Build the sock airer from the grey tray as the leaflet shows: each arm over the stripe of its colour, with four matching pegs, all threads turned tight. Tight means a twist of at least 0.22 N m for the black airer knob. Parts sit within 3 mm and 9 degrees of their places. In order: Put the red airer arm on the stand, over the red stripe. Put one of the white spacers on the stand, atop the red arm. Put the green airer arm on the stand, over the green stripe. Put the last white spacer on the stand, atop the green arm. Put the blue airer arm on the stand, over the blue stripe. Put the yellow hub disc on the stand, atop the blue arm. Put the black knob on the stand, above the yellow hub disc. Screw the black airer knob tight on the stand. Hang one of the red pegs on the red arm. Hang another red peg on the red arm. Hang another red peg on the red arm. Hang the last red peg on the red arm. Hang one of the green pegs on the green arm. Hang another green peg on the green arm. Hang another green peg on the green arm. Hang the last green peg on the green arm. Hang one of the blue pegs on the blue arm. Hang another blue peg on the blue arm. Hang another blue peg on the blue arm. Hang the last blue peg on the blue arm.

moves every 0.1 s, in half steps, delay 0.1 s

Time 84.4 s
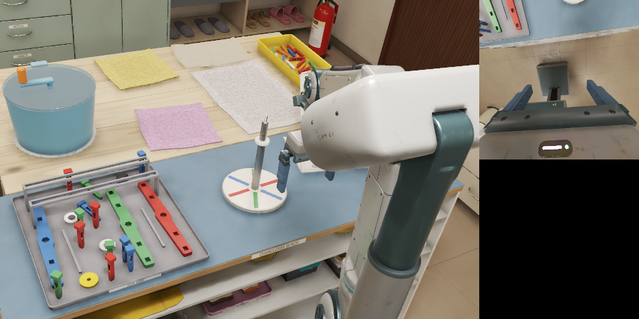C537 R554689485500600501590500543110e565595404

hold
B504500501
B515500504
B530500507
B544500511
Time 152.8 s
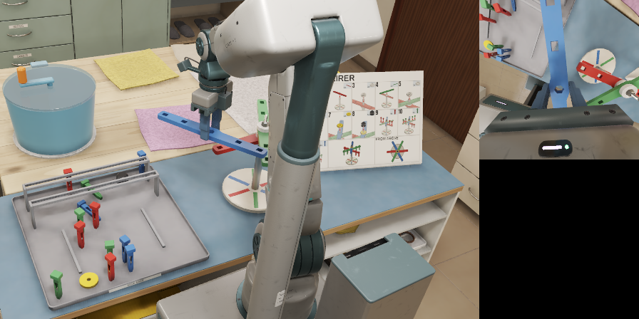C537 R508699543501600497551502586038e533600470

R602492591505496504500
R601496589505496504500
R595502583e532522553
R585504576503500501500
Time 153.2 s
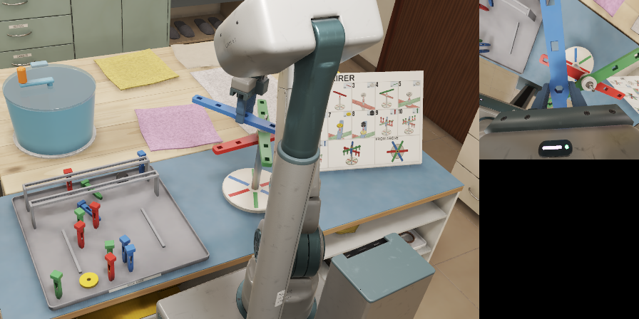C537 R529698561498600499548501588038e539604481

R567506559
R546506541503502498500
R526504521
hold
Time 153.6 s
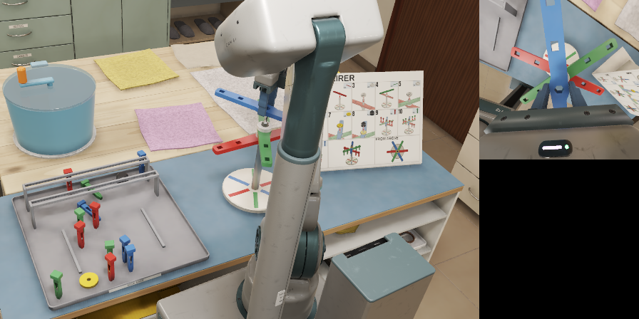C537 R539700570499600501549500587038e542607487

R501500502
hold
hold
hold
hold
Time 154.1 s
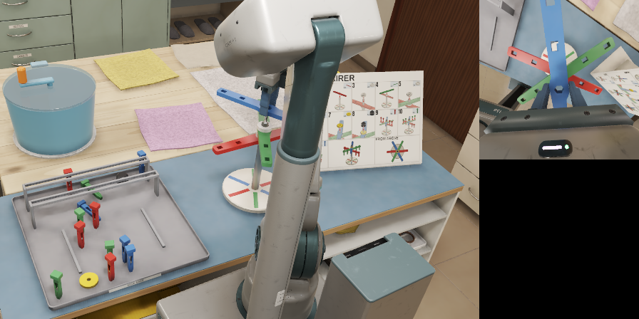C537 R540700571499600501549499587038e542608488

R497512499
R496526501
R497536502
R498536501
R500530500
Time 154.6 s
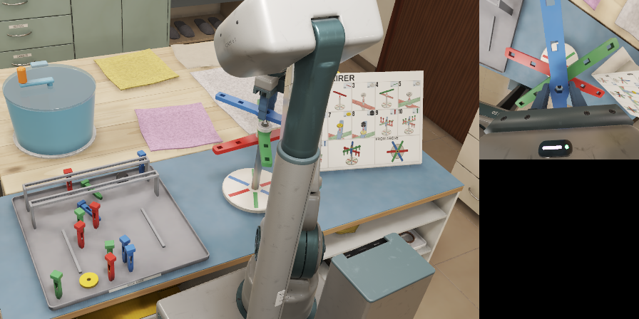C537 R539705571499600501549500587038e542609490

R500520500
R500516500
R500516500
R500512500
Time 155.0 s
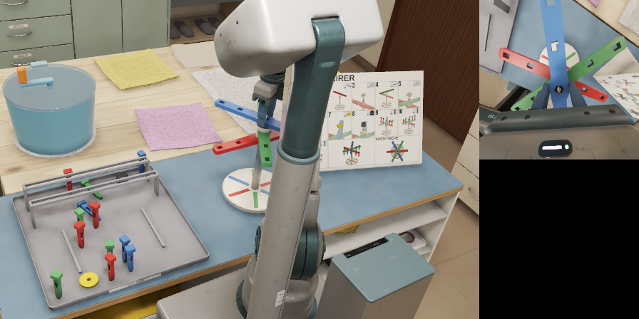C537 R539710571499600501549499587038e542610492

hold
hold
R500502500500500500511
hold
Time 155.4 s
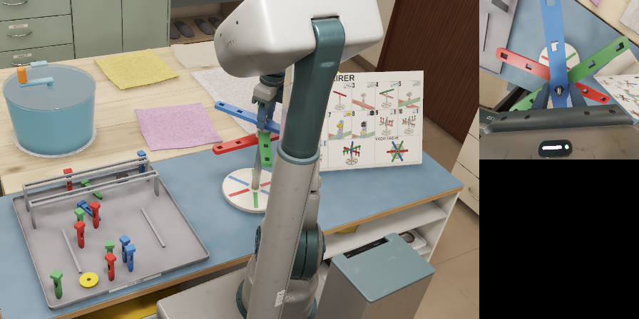C537 R539711571499600501549499587041e542610492

hold
hold
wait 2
R500480500500498500500
R498458501500496500504
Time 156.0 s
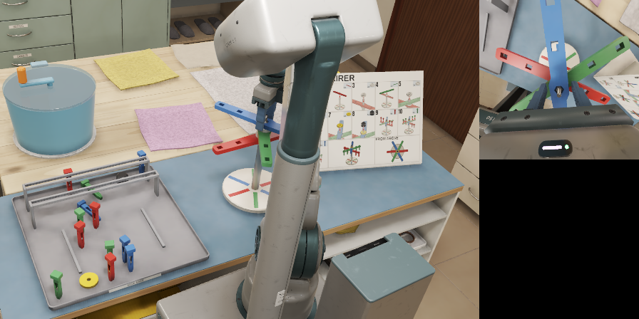C537 R539711571499600501549499587049e542610492

R496430501502492499500
R496410501500490500500
R494386502500486500500
R494372502498482501500
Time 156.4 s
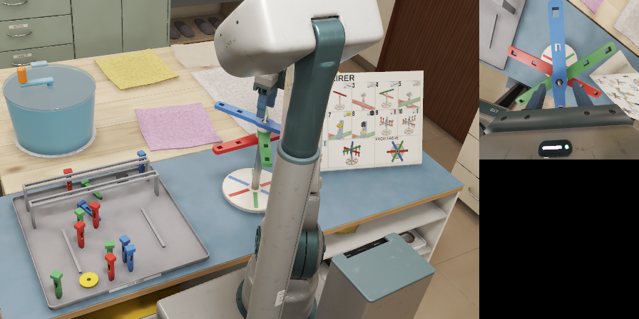C537 R538695571499600501543499590053e542607486

R490368499498482501500
R485374495498482501500
R473398484500484500500
R458424472500486500500
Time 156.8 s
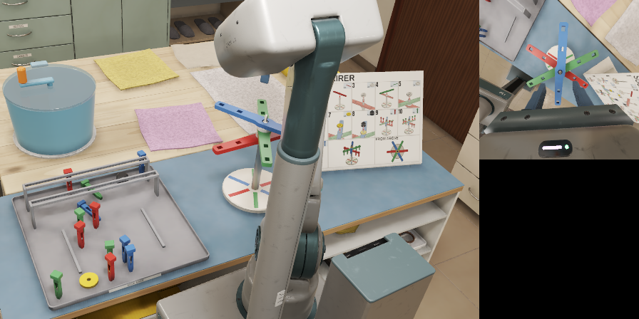C537 R536669571499600501532500595053e542604481

R437454455500486500500
R420478440500486500500
R406506425499490498500
R400524420499492498500
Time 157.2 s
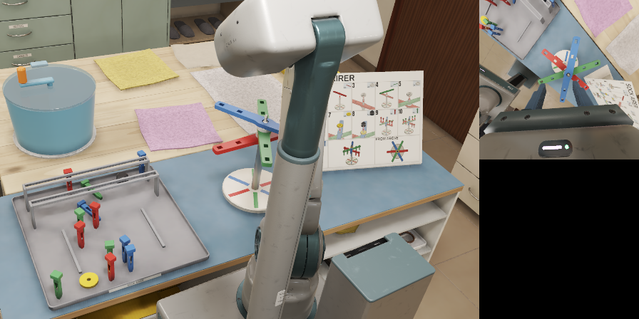C537 R522661561499600501522499597053e538600472

R397540419498494501500
R400550420498496501500
R404558419500496500500
R405562421
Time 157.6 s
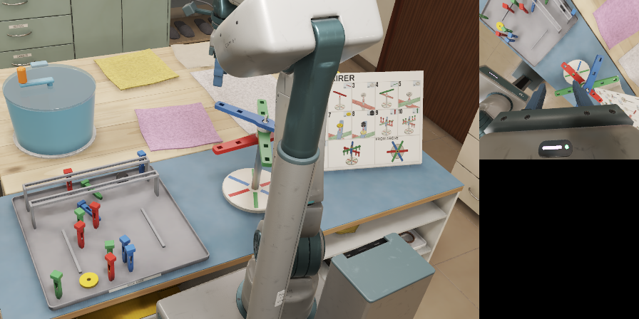C537 R503668546499600500519500598053e536598464

R406566423
R407570424498498501500
R410572425
R412574424500496500500
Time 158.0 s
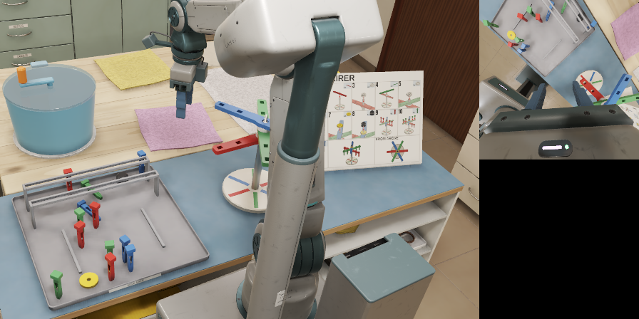C537 R481683528499600500517500599053e531598460

R415576424500494500500
R417580425500494500500
R422586424499494503500
R425588425501492502500
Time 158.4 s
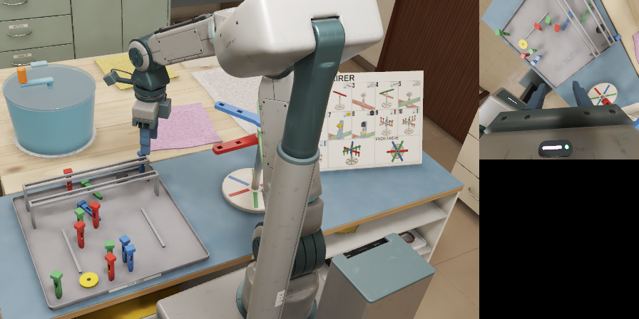C537 R464700512500600500513500599053e524600464

R429592427500490500500
R432596430500488500500
R438602431499486503500
R445604431501484502500
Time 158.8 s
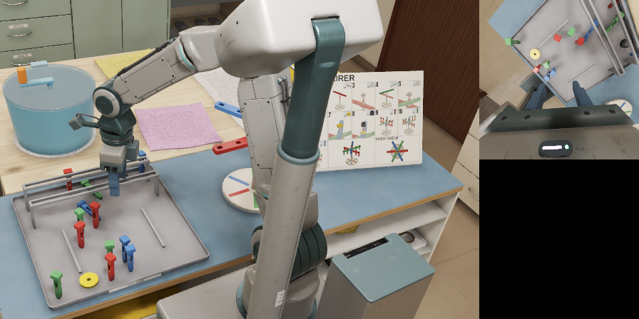C537 R449719497500600500506500600053e511605471

R453610435501482502500
R459614438500482500500
R471610445498480501500
R482600454501480502500
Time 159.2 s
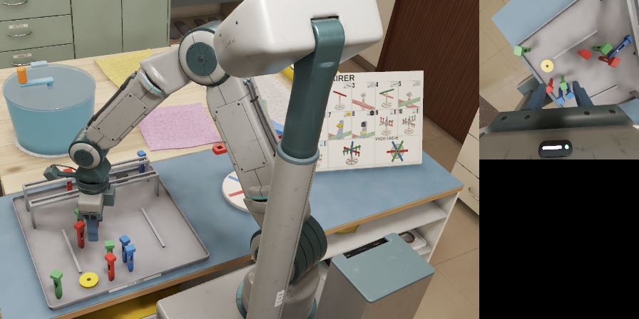C537 R441740485499600500495500600053e497613474

R493578467501484502500
R496554476500488500500
R498528489
hold
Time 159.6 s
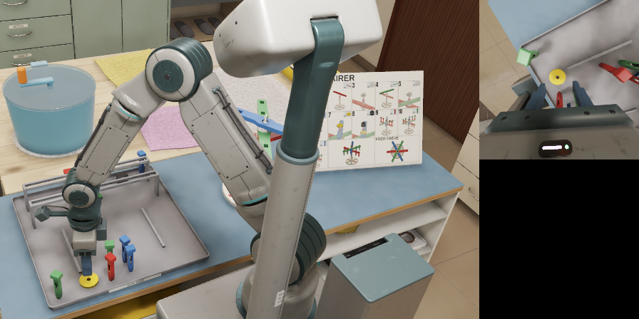C537 R438757477500600500482500598053e484623475

R500502500501500502500
hold
R500500500
hold
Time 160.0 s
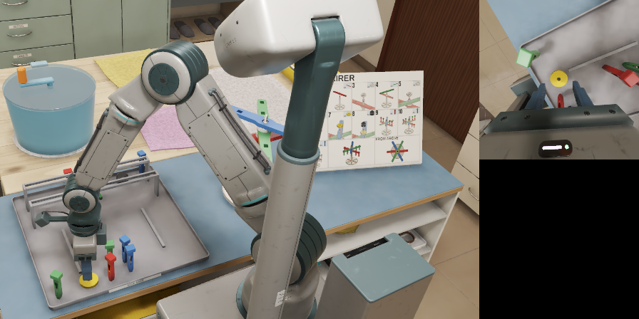C537 R438758477499600500482499598053e484623474

hold
R500516500
R499532498498498501500
R499542498
R498540501
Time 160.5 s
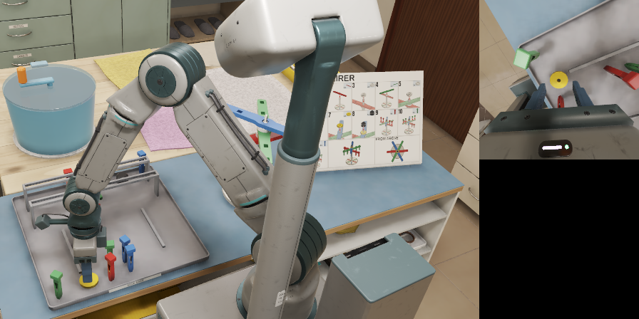C537 R438761477499600500482500598053e482625475

R500534500
R500526500
R500514500
hold
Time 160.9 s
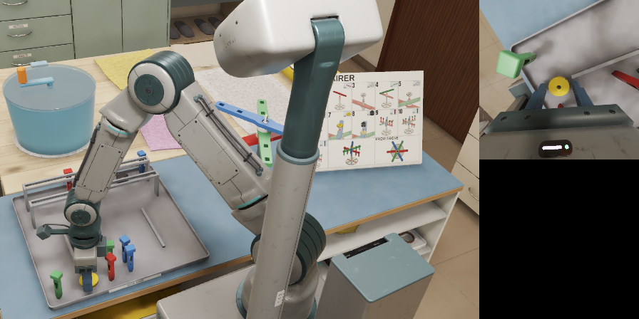C537 R438769477499600500481500598053e477630476

R500500500
hold
hold
R502500499500500500478
hold
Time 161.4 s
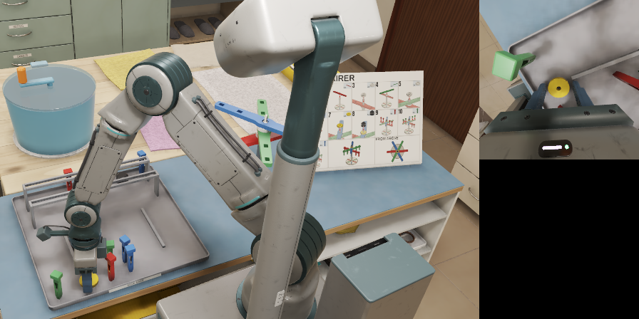C537 R438769477498600500481500598048e477630476

R500500500
hold
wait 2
R502480499500502500500
R502458499499504498500
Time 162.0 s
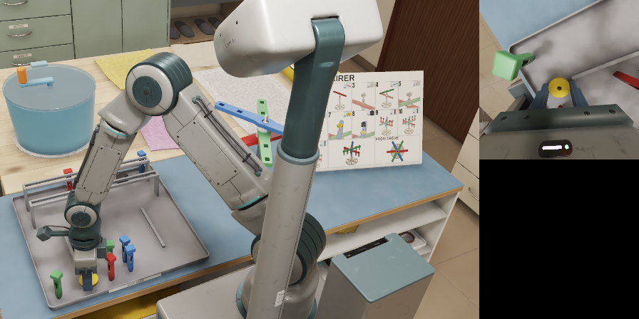C537 R438769477498600500481500598041e478629476

R502428499500510500500
R503412501500514500500
R504404499502516499500
R508406505501518497500
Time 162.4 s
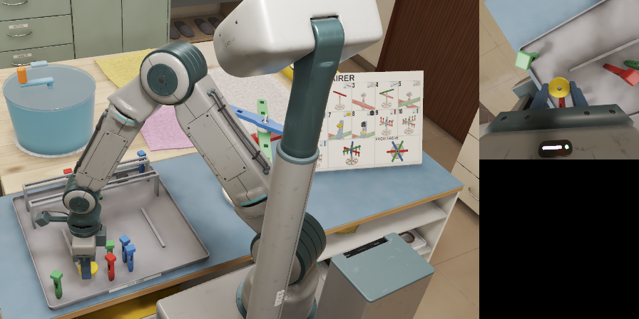C537 R438754477498600500489500599041e488619473

R520412516501524497500
R534414530500530500500
R556418549502540499500
R573422567502548499500
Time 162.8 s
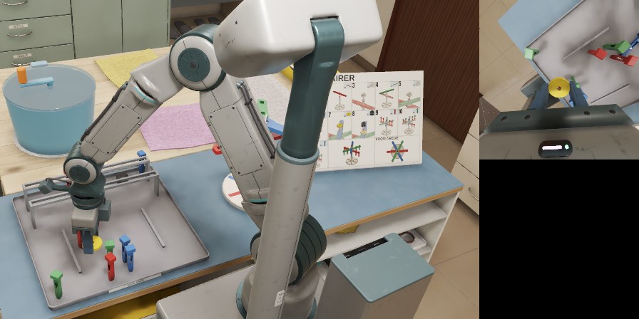C537 R443735481499600501508499600041e502608468

R582432578501552497500
R587440582500552500500
R590448582500552500500
R591452584500552500500
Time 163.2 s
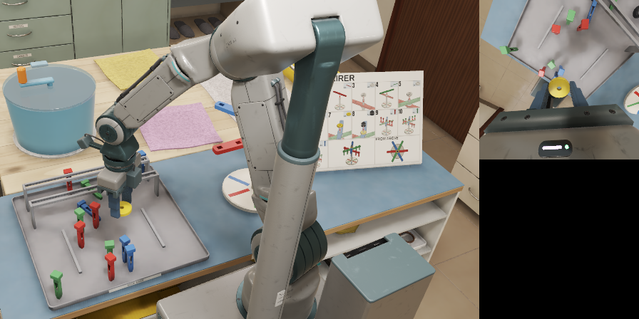C537 R460721497500600502543499590041e518601464

R592458586500552500500
R590462587500552500500
R593464587500552500500
R593466587500550500500
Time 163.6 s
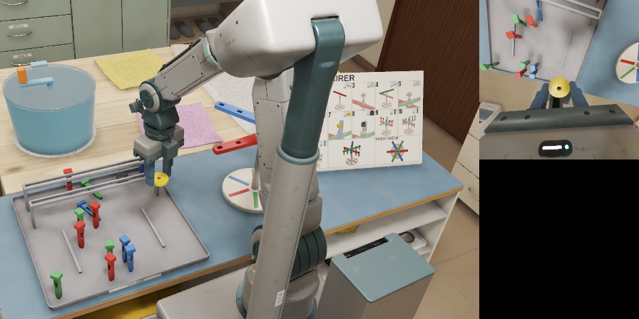C537 R479713514500600501574499568041e526599462

R593468587500550500500
R591468588500550500500
R594472589502548499500
R594474589502546499500
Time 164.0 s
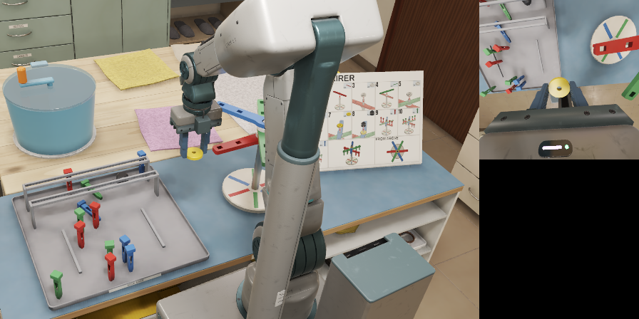C537 R498706533500600501593500538041e530599465

R594476589500544500500
R594476589500542500500
R595480591500538500500
R593484587500534500500
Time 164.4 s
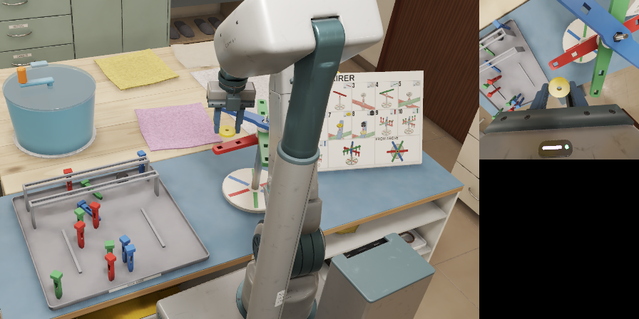C537 R516702549500600501599500511041e532601472

R587492582500528500500
R579498573500522500500
R559502557502512499500
R542504539502506499500
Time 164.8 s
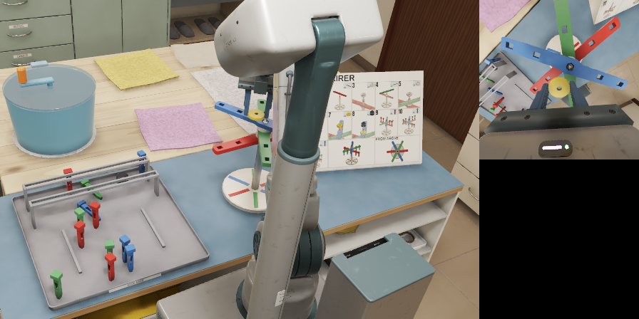C537 R536700567500600501599500488041e535607486

R521502522
hold
R501500502
hold
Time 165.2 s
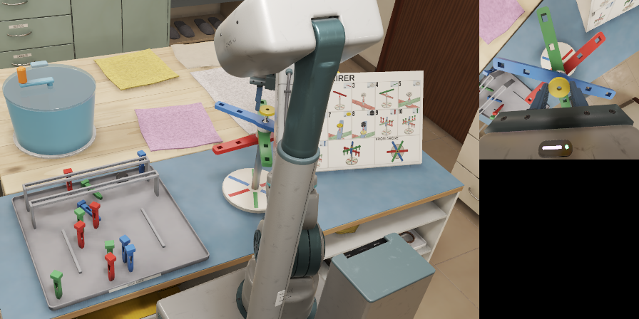C537 R540700571501600501599499487041e536608488

hold
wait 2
R500506500
R498514501503500501500
R498518501
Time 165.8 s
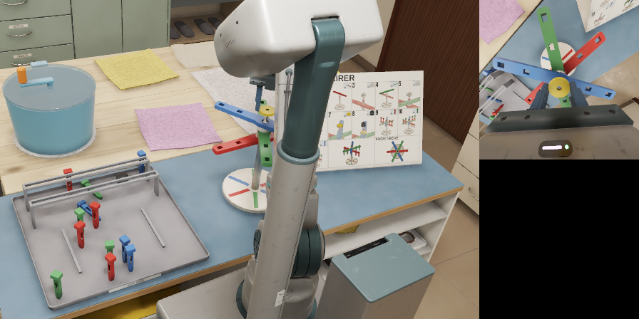C537 R540701571501600502599499487041e536608488

R500516500
R500516500
R500518500
R500520500
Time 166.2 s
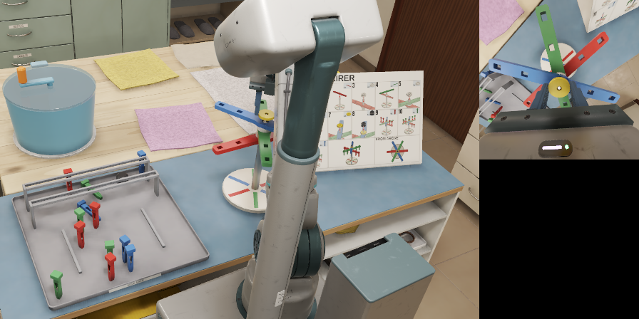C537 R540704571501600503599500487041e536609489

R500520500
R500512500
hold
hold
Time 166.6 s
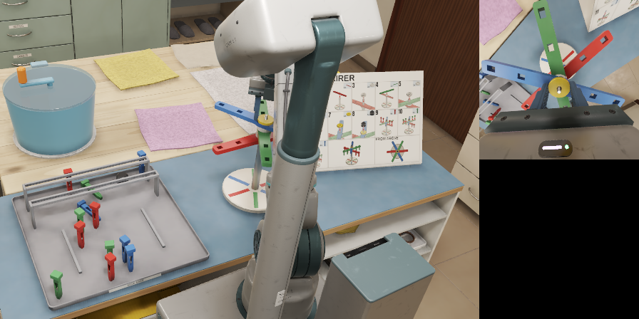C537 R540708571501600503599500487041e536610490

R500502500500500500511
hold
hold
hold
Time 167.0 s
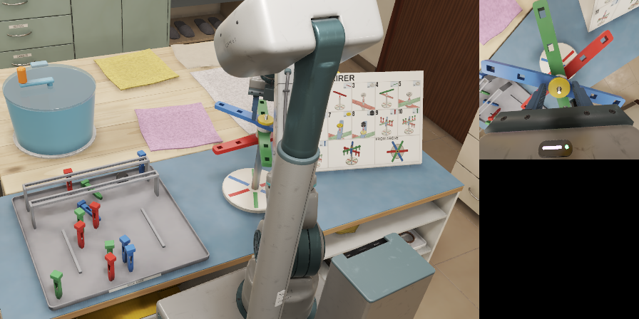C537 R540708571501600503599500487052e536610490

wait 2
R500480500
R500460500500500500491
R499442498
R497440499
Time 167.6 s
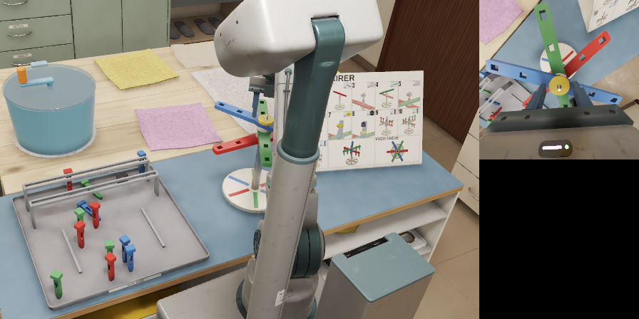C537 R540703571501600503599500487043e536608488

R486452500500498500500
R469470501497494499500
R440494503496486501500
R413512506493480500500
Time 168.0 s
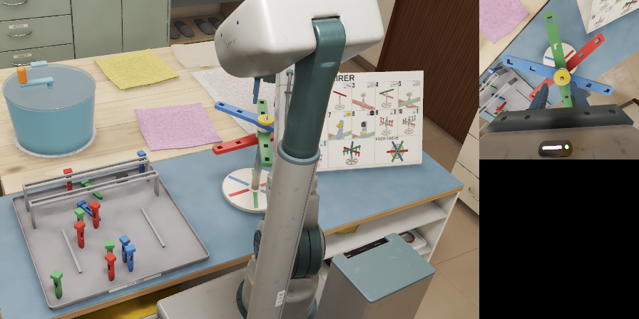C537 R535694571501600502599500490043e534608487

R392528506491476501500
R377538506490474499500
R373548507490474499500
R371552508490474499500
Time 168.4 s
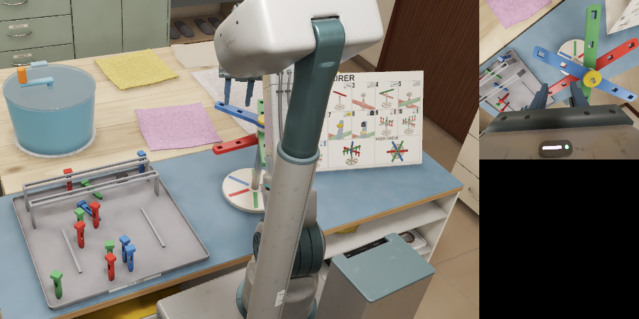C537 R516699573501600496600500505043e528611492

R374554508492474498500
R377556509492474498500
R378560508492476498500
R382564506492476498500
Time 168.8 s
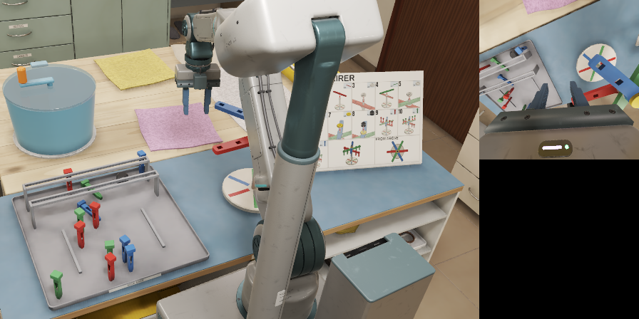C537 R490710574503599490597499524043e516622502

R386570505493478497500
R388576504494480499500
R391582502494482499500
R399588499494484499500
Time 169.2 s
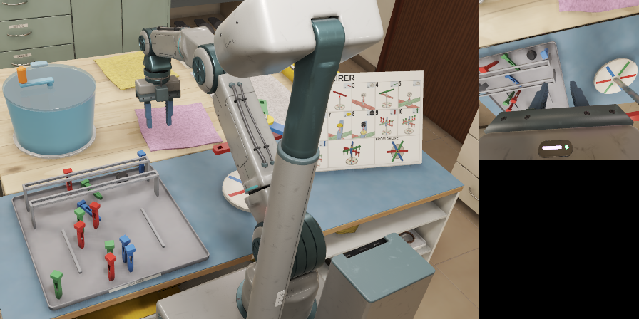C537 R463726575508599485591499540043e499645512

R411590496497488499500
R427586495500492500500
R449570495500496500500
R466552496
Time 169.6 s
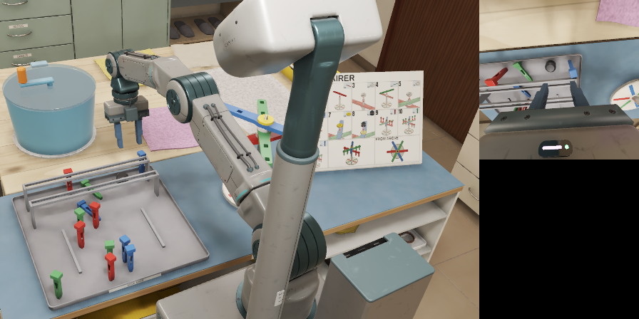C537 R445744574510598483588499548043e489666515

R484528498
R494510499
hold
hold
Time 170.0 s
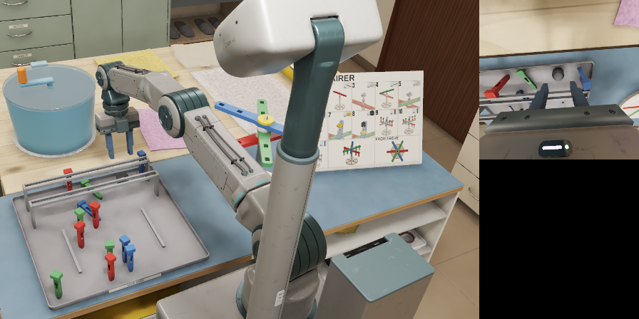C537 R442750574510598483588499548043e487670515

hold
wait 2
R499518496
R500536493
R501556490501500502500
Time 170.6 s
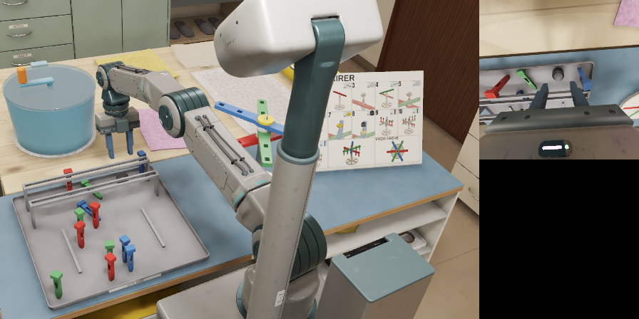C537 R442751574510598483588499548043e487670515

R502564489
R504560488
R503548491
R504532495
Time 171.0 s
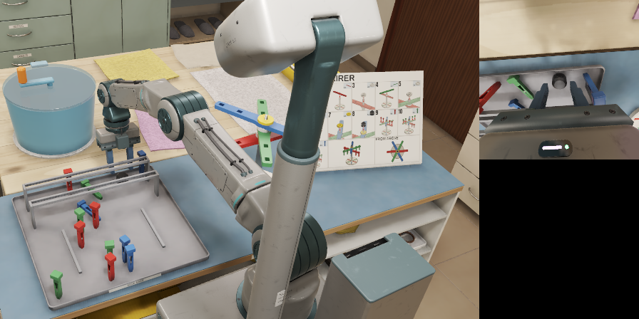C537 R443763571510598483588500548043e487673515

R504524495
R503514498
hold
R500500500
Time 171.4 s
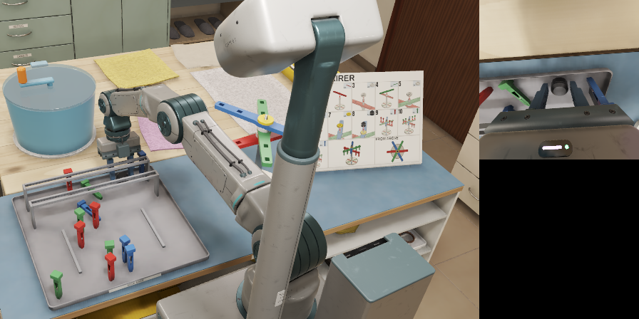C537 R443768570509598484588500548043e487674516

hold
hold
R500500500500500500478
hold
hold
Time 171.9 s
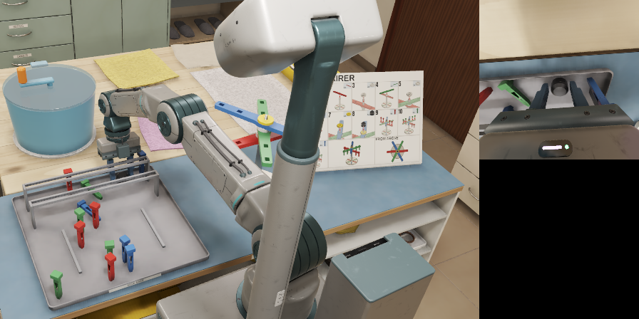C537 R443768570509598484588500548033e486674516

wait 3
R497486507
R495474510
R493466514
R493464514
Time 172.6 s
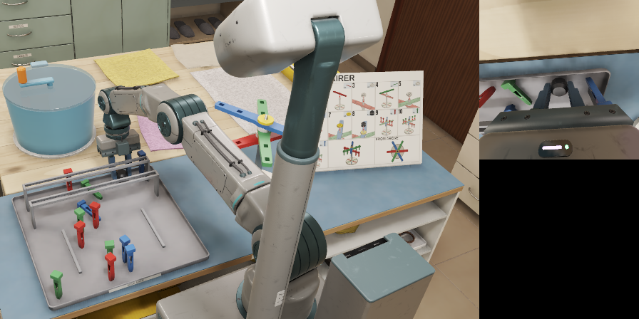C537 R443766572509598484588500548033e487675516

R494462513
R497458509
R499454503
R500452500
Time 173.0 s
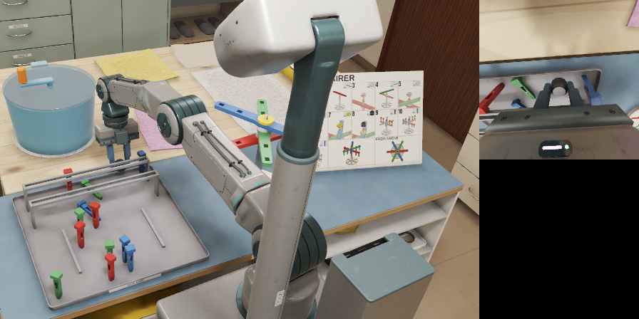C537 R441757574509598484588500548033e487674516

R502456499
R503456501
R514454500499500498500
R528448503
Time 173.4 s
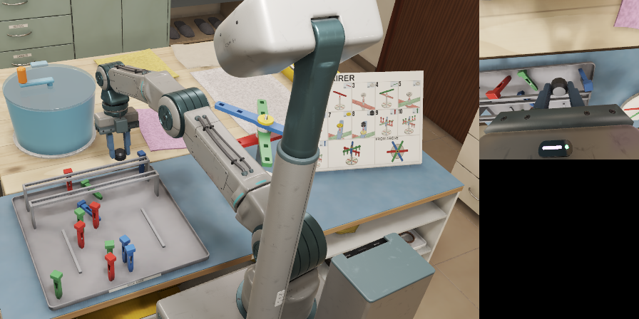C537 R442748574509598484588500548033e488668515

R544444502
R557438503500502500500
R578432502500508500500
R597430499500514500500
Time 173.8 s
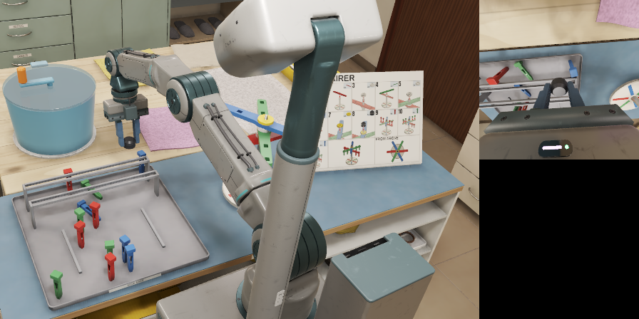C537 R452736575509598484588499547033e495652513

R609430495498518501500
R613432493497520499500
R614434492499520498500
R614436492499522498500
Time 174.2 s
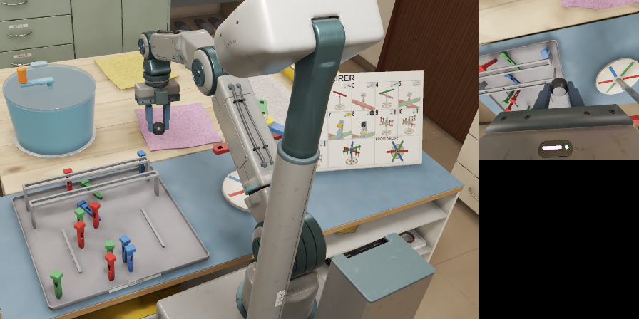C537 R474722574507598482594500535033e509633509

R616438491500522500500
R617440493500522500500
R619444492500522500500
R620448493499522498500
